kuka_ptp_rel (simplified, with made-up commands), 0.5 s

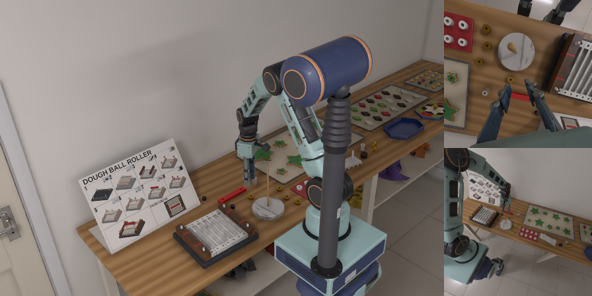R joints 2 30 -11 110 9 41 -45, 484 -87 137, 0 0 -100, -46 89 0, 37. Torso joints 449. Base. Camera -659 923 1210, 68 -52 -52, -64 -77 -6

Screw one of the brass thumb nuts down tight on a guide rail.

PTP_REL {A1 12.42, A2 3.27, A3 2.75, A4 -2.19, A5 -1.07, A6 -1.42, A7 -26.25}
GRIP(40.3)
